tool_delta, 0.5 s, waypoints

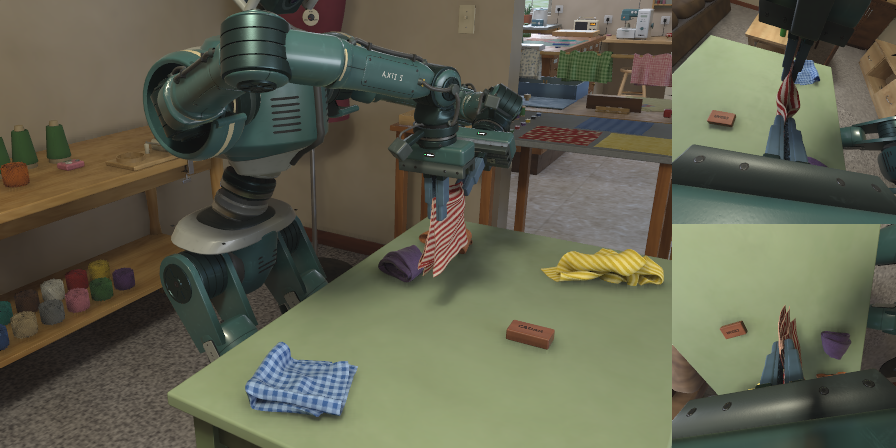R 160 356 996, 7 99 9, -83 1 56, 4. L 220 344 1090, -45 57 -68, -84 -1 55, 4. Base. Camera 1362, -1 35 94, 100 2 0

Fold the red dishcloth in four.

R500500500500500500499 L500500500500500500496 B500500500
